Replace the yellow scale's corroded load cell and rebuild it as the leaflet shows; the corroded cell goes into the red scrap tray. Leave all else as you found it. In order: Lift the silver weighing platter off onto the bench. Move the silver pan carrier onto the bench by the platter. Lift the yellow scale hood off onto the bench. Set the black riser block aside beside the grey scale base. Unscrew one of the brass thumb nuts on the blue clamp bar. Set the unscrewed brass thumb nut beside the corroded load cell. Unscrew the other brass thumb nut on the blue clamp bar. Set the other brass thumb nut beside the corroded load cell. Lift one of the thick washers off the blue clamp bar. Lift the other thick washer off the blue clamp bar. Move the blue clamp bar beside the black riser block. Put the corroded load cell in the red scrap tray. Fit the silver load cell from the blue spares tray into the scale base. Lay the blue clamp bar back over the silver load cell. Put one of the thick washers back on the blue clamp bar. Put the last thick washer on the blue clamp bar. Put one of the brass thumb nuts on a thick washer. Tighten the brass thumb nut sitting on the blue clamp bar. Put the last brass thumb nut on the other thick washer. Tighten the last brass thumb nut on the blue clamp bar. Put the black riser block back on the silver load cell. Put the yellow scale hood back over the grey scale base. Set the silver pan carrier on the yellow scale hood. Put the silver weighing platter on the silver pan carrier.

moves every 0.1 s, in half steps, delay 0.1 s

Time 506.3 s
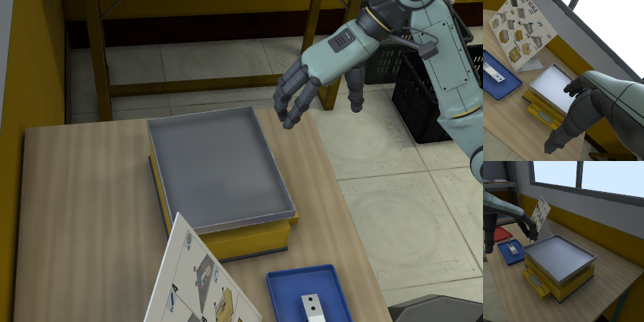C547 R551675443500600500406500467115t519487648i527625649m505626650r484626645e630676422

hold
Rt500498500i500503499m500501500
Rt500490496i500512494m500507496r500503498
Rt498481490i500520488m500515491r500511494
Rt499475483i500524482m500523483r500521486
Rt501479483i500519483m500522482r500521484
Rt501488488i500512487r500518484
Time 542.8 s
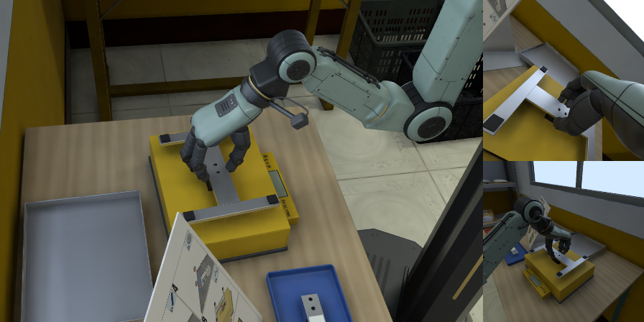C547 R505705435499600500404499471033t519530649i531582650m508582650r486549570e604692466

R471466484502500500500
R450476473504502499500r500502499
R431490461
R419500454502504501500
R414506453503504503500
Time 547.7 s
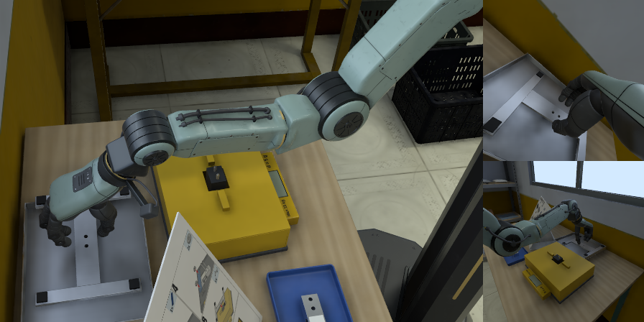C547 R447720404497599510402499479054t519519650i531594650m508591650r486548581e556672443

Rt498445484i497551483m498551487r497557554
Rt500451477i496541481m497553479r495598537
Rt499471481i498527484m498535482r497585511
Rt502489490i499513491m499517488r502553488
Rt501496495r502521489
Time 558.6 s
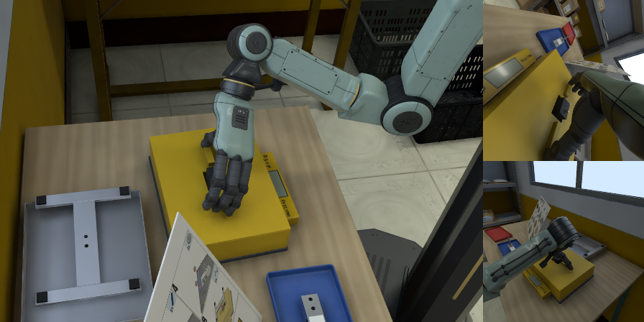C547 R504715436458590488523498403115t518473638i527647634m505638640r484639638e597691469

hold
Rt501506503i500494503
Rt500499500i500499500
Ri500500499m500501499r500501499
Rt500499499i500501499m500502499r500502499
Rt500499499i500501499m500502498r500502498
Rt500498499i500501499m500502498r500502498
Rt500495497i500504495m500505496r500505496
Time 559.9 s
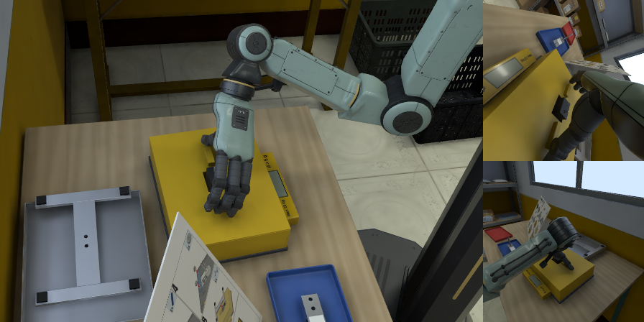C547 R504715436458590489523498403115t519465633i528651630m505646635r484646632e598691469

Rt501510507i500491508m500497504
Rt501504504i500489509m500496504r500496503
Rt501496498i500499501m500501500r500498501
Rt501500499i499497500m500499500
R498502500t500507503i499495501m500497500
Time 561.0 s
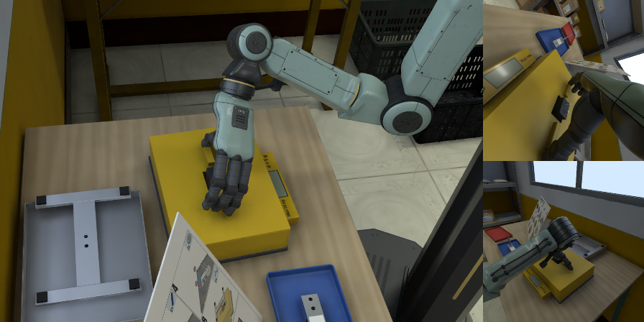C547 R504715436458590488523498403115t519471639i527646635m505635642r484637639e597691469

Ri500486506m500498501
Rt500512505i500485507r500498501
hold
hold
R500500500
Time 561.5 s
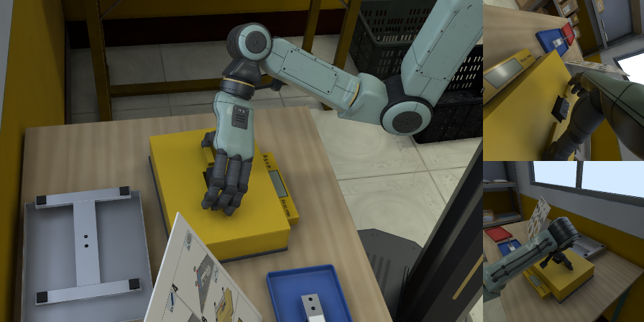C547 R504715436458590488523498403115t519472639i528646636m505634643r484635640e597691469

R500496500
R500488500
R500476500t500510503i499484507m500499501
R500460500
R500448500
R500444500
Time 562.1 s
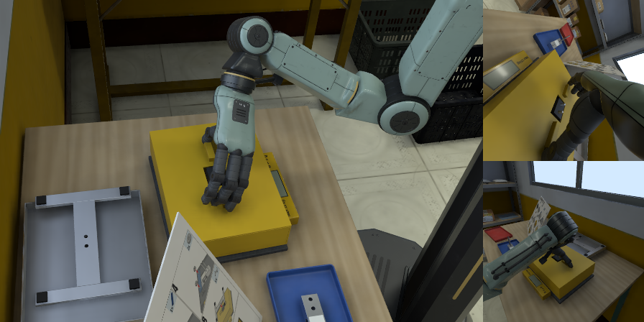C547 R504708436457590489523498403115t521473639i528647636m505633644r484635640e594691469

R496446501
R491452504t499507503i498484507
R483456508
R472460513
R462464520500502500500t498506502
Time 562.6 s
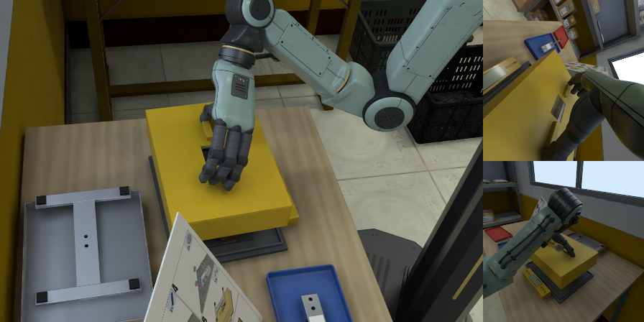C547 R501695437457590489523499403115t521473640i528647636m505633644r484635640e584688470

R448470525500504498500m500501500
R437472530t498505502
R432478535500502500500t499504501
R430486535502504501500
R430490535
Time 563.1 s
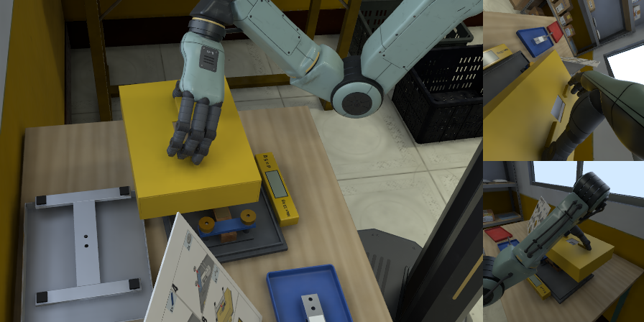C547 R485688446458590489521498402115t521473640i528647636m505633644r484635640e567682474

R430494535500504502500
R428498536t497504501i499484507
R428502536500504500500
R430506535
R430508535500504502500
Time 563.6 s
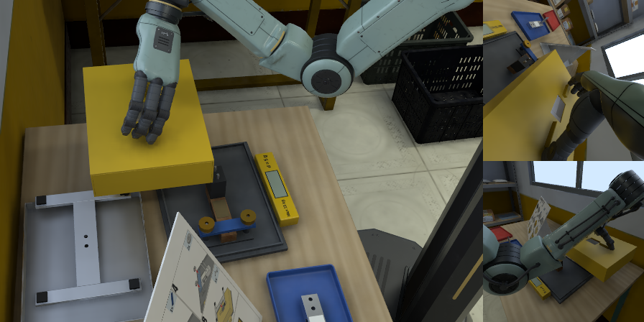C547 R465688456458590491518498402115t520473639i528647636m505633644r484635640e553673479

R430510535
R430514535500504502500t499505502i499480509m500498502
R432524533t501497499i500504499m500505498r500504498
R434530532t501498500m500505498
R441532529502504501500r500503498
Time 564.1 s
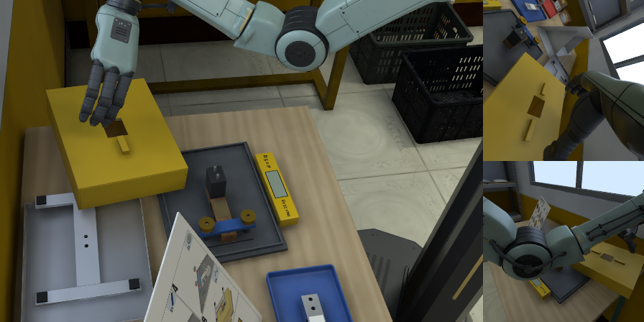C547 R445693465458590491516498401115t519475640i527633643m505635643r484637639e540661484

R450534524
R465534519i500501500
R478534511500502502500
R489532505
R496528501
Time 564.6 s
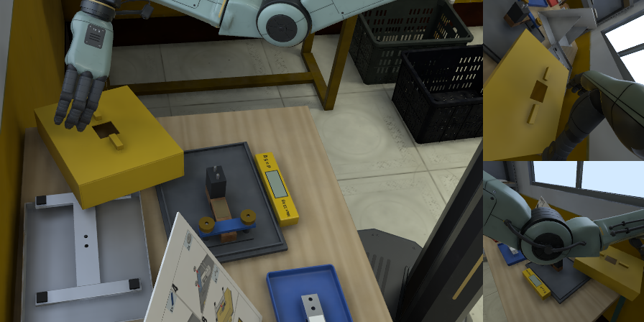C547 R434702471458590493514498401115t520475641i527638641m505638642r484639638e534653486

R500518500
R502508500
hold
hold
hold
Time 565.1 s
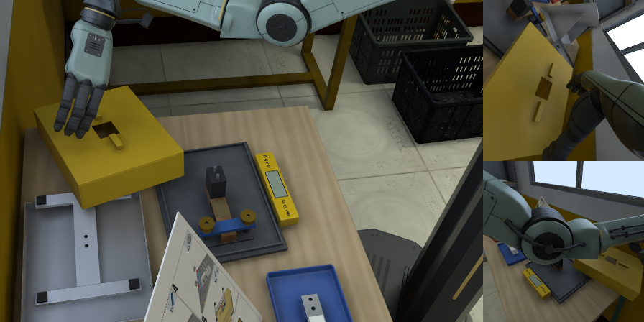C547 R434705471457590493513499401115t520475641i527638641m505638642r484639638e534654486

R508494498496494501500t498496497i500504497m500504497r500504497
R516490496494486501500t497492496i500507495m500508495r500507494
R521494495492482500500t498490493i500510492m500510492r500509492
R525500492490480500500t502491492i500509493m500508493r500509493
R525504492490478500500m500505495
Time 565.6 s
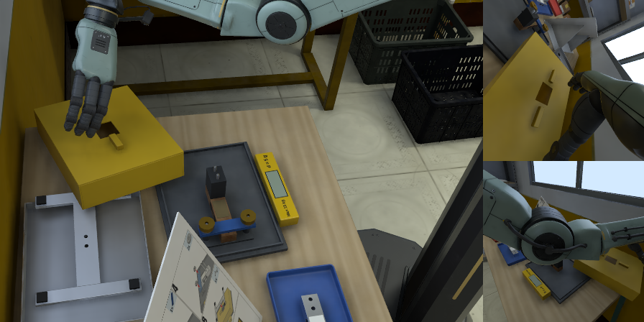C547 R439704469458589482526493404115t518463633i527648633m505648634r484648630e534653488

R525508492489478498500i500502498
R525510492489478498500
R525512492489478498500
R519514493491482498500
R515516494493488498500
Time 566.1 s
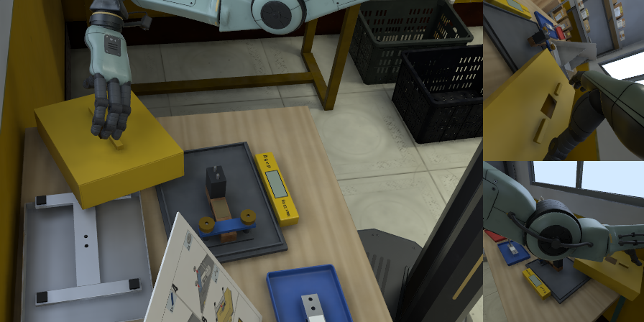C547 R446707466464586465545484412115t520462630i527650631m505650632r484651628e531648490

R508510498498494499500
hold
R502500500
hold
hold
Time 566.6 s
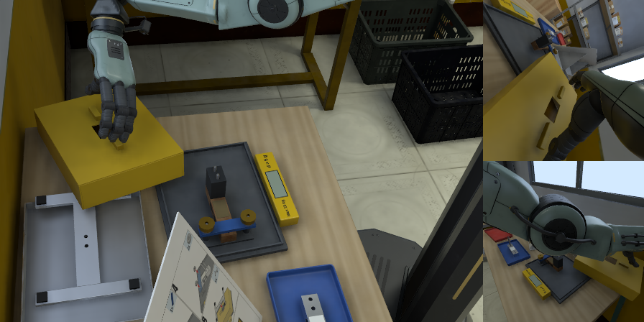C547 R447708466465586463547482414115t520462630i527650631m505650632r484651628e530647490

hold
R498510499500498498500
R499518496
R499518496
R501516496
R500512498
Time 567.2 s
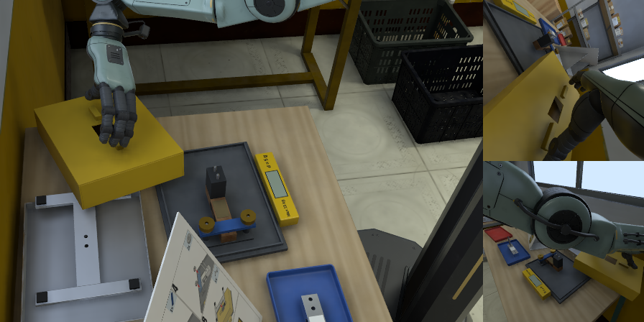C547 R447712465466586463548482414115t520462630i527650631m505650632r484651628e527643490

R500512498
hold
hold
hold
hold
hold
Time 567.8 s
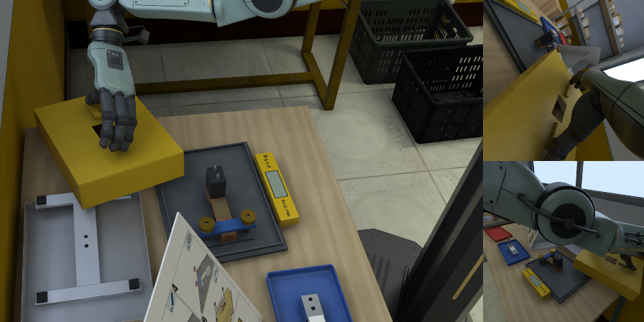C547 R447714464466586463548482414115t520462630i527650631m505650632r484651628e526642490

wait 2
Rt500504505i500497503m500496503r500495504
Rt500508507i500493506m500493506r500492507
Rt500511508i500490508m500490508r500492506
Rt500506505i500499500m500501499r500496503
Rt500501500i500498500m500503497
hold
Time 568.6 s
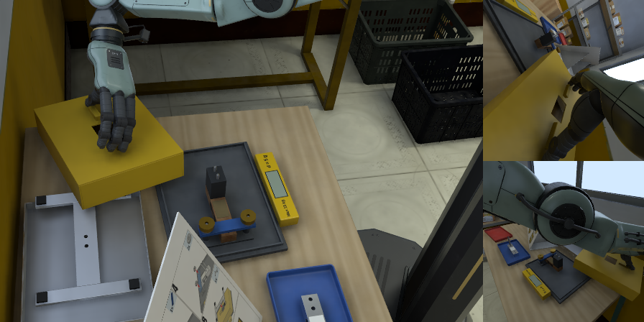C547 R447714465466586463548482414115t519467637i527647635m505644637r484643635e526642490

Rt500502501i500495503m500499501r500498502
Rt500504503
Rr500498501
Rt501504502m500499500
Rt501505503i500495503m500498501
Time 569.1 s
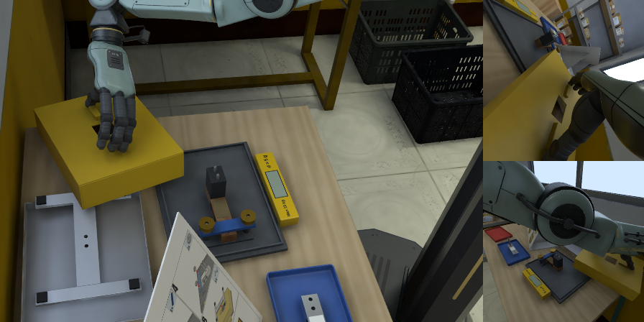C547 R447714464466586463548482414115t519467636i527646635m505645637r484641636e526642490

Rt501506503i500493503r500499501
Rt501507503i499492504m500498501
Rt501508504m500498501
Rt501509504i499492504m500498501r500499501
Rt501509504i500490505m500498501r500499501
Rt501510505i500489506m500498501
Rt501511505i500488506m500498501
Rt501512505i499487506m500498501r500499500
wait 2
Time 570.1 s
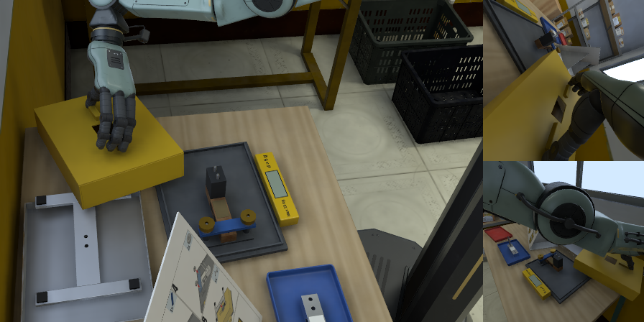C547 R447714465466586463548482414115t519470637i527646636m505639640r484638638e526641490

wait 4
Ri499486506m500499500r500500501
R500500498
hold
R500498498
R500498500
R500496500
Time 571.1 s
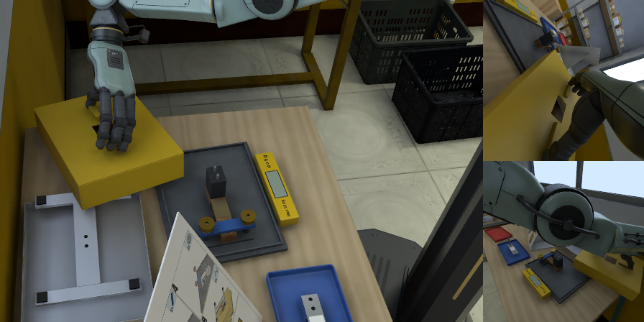C547 R447713464466586463548482414115t520471638i527645636m505638640r484638639e527642490

hold
R500494500
R500492500
R500490500
R500490500i499485507
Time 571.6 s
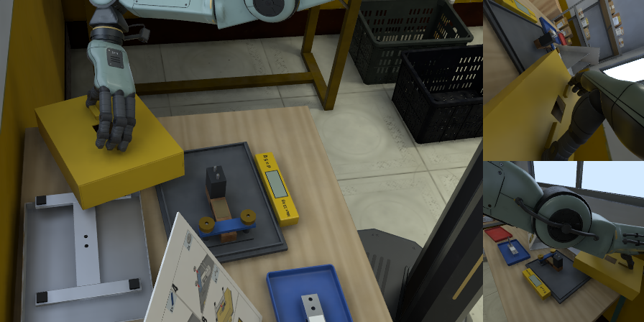C547 R447712464466586463548482414115t521471638i527645636m505638640r484638639e528644490

R500492500
R500492502
R500492502
hold
hold
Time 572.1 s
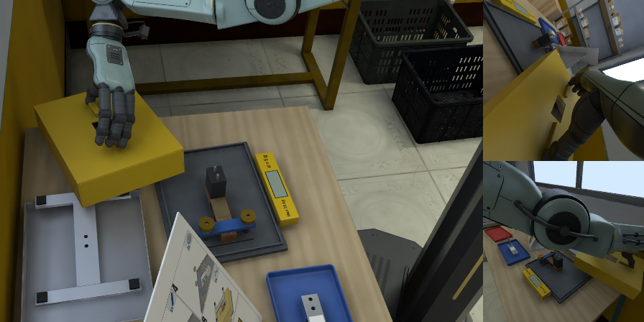C547 R447711465466586463548482414115t521471638i527645636m505638640r484638639e528644490

hold
Rt499510504i499485506
hold
hold
R500488500
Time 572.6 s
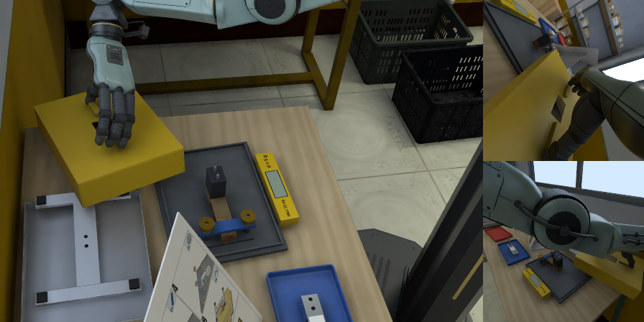C547 R447711465466586463548482414115t521471638i528645636m505638640r484638639e528644490

R496478501500502500500
R491476504504510501500
R483480508507516502500
R479484507509518502500
R477488508509518502500
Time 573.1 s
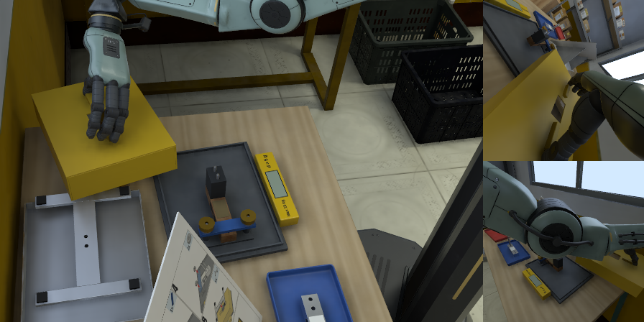C547 R443706466462588471539487409115t520471638i528645636m505638640r484638639e532650489

R478490510508518500500
R478492510508518500500
R478492510509518502500
R480494509508518500500
R479498507508518500500t499509504i499484507
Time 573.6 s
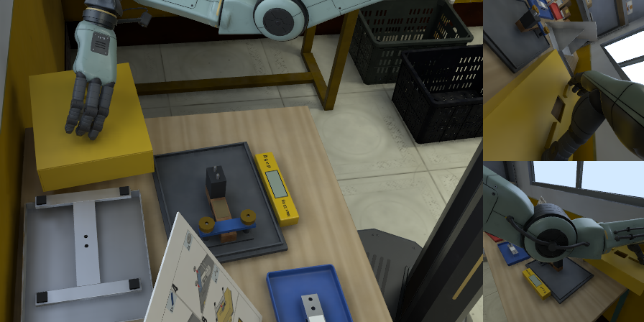C547 R436704469458590485522494403115t520471638i528645636m505638640r484638639e533652487

R481502507508514500500
R491502504504508501500
R496500501
hold
R502498500500500500500
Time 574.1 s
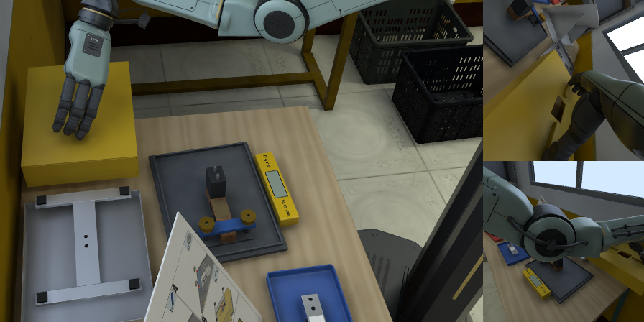C547 R434705471457590492515498401115t520471638i528645637m505638640r484638639e533652486

hold
hold
R502518501502502500500
R504536501
R504546499
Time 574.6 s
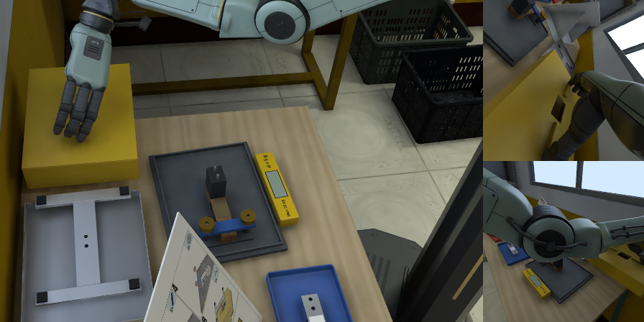C547 R434710471457590493514499401115t520471638i528645637m505638640r484638639e533653486

R502546500
R502536501
R502520501
R500508500
Rt500508504i499483507
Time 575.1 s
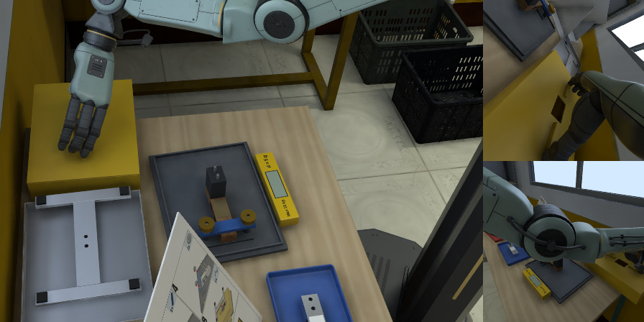C547 R434718471457590492514498401115t520471638i527646636m505638640r484638639e533652486

hold
R500500500
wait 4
Rt500504502i500492504
R500502500t499500500i500500501
Rt500499500i500501500m500501500r500501500
Rt500499499i500500499m500501499r500501499
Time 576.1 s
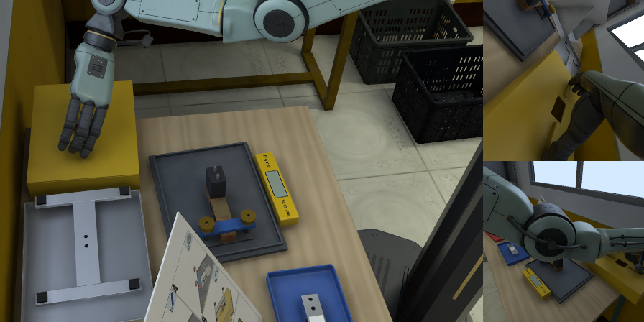C547 R434718471457590492514498401115t520470638i527647636m505638640r484638639e533652486

Rt500498499i500500499m500502498r500502499
Rt500498499i500500499m500502498r500502498
R500500500t500494496i500504496m500506496r500505496
Rt500494491i500505494m500508495r500508493
Rt500496493i500503496m500508495r500510491
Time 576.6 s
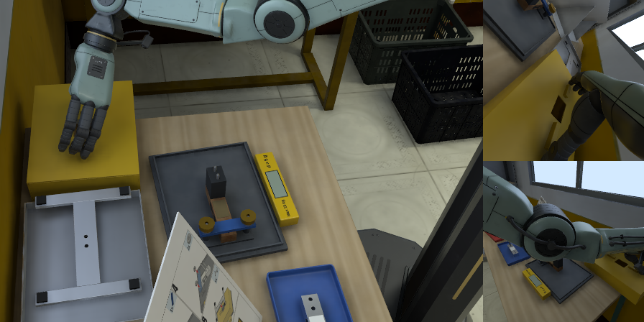C547 R434718471457590493514499401115t520463633i527650632m505644635r484644634e533652486

Rt499499496i500500499
R500490500t500500499m500503499
R500472500i500499501
R500460500i500499501
R500462500
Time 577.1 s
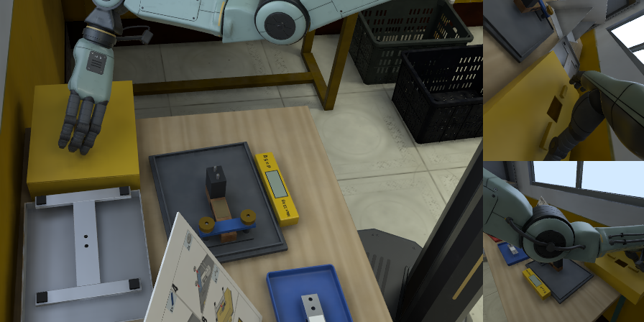C547 R434713471457590493514499401115t519462630i527650631m505650632r484651628e533653486

R500474500
hold
hold
hold
hold
R500498500t500501501i500499501
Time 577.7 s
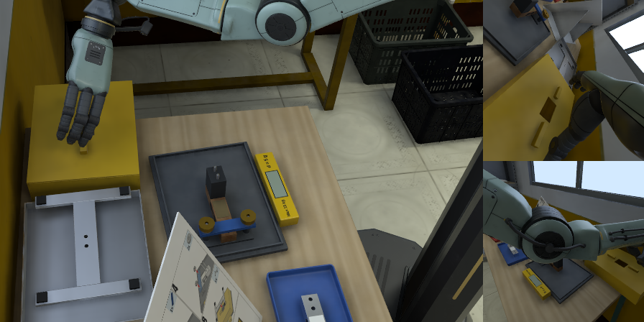C547 R434710471457590493514499401115t519462630i527650631m505650632r484651628e534653486

Rt501505506i501494507m501497503r500489505
Rt503512511i503485513m502489509r499448508
Rt501518514i503479515m502481514r501409482
Rt500519512m502480514r502416456
Rt502513507i501488506m501486509r502453450
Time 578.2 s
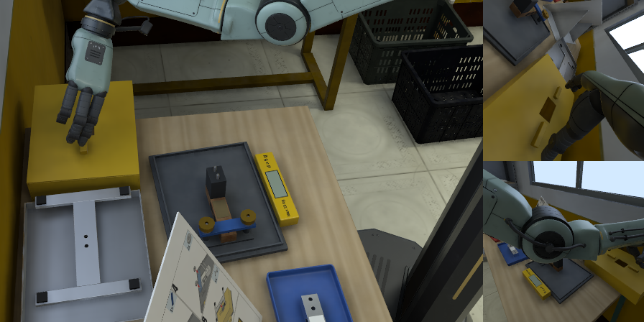C547 R434710471457590493514499401115t520480645i530631647m507633646r485562614e534653486

Rt499507503
Ri500497501r501498490
Rt498501500r501500493
Rr501500495
hold
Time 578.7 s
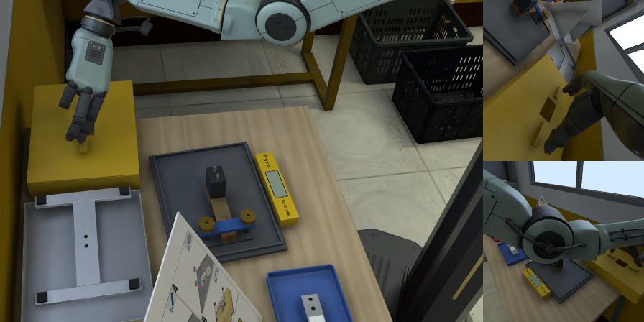C547 R434710471457590493514499401115t520487647i530622650m508626650r487549581e534653486

hold
hold
R505484497500504500500t500505502i501499500m500496500
R511468493500508498500t500509502i501495500m500493500
R523468486501514496500t500511501i500493499m500490500
R535474481501520494500t500510500i500496498m500489500
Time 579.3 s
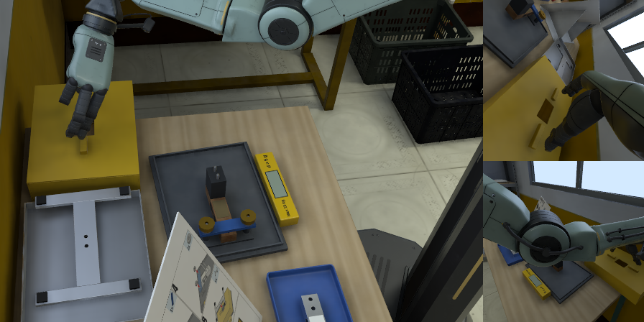C547 R436705470458590495510499400104t520494649i531614652m508621650r487548580e538658484

R542478478500522492500t500509500m500489500
R547480474500526490500t500509500i500496499m500489500
R553484471500530490500t500510500i500493500m500489500
R556486470498534490500t500509499i500490500m500489500
R558488469497534488500t500508500i500490500m500489500
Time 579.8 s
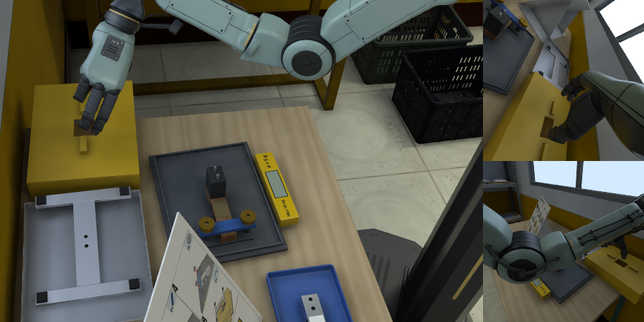C547 R449700463465594505484499401076t520509649i530606650m508603650r487548580e552672478

R558490467497534488500t500509500i500489500m501489500
R558492469497534488500t500510500i500489500m501489500
R558494469495534489500t500509500i500489500m500495500
R558494469495534489500t500508500i500495500m500495500
R558496469495534489500t500502500i500495500m500497500
